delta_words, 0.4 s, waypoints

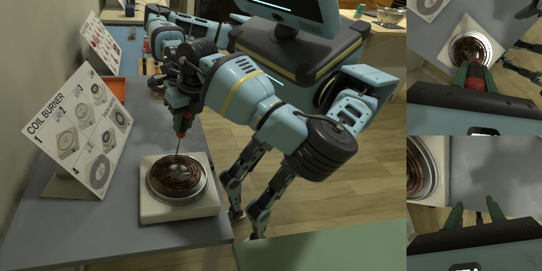R -52 522 739, 0 100 -1, -57 1 82, 50. L -22 423 545, -13 99 9, 80 5 60, 29. Base. Camera 681, 5 64 77, 100 -8 0

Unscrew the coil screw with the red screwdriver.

R right 0 tipaway 0 L left 2 down 2 near 21 tipnear 7 cw 29 tipright 5 close 28 B500500500
